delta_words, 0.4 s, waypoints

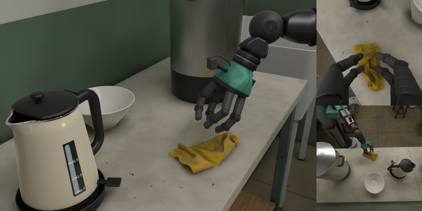R 111 389 698, -50 84 -19, -36 -1 93, 25, tips 18 -21 146, 18 21 146, -18 20 146, -18 -21 147. Camera 479, -1 44 90, 100 3 0

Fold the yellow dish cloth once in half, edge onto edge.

R down 29 open 1t500500500i500500500m500500500r500500500
